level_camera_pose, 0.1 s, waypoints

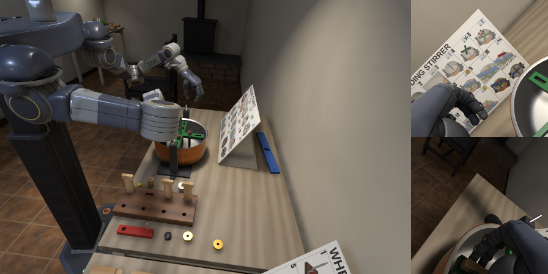R -169 557 846, 1 100 1, 13 -1 99, 10, tips 15 34 125, 24 58 126, 7 59 126, -10 43 56, -22 42 50. L -38 453 980, 0 100 0, -96 0 29, 32, tips 15 -23 124, 24 -70 126, 6 -70 125, -10 -40 66, -21 -39 59. Base. Camera 696, 4 57 82, 100 -7 0
R458639462501600501513499599010t500500500i500500500m500500500r500500500l500500500 L490613495500600500404500529032t500500500i500500500m500500500r500500500l500500500 B500500500

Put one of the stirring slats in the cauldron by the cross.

R458639461501600502513498599023t500493500i500509500m500508500r500499502l501499500 L490613493500600500404500529032t500501500 B501500500
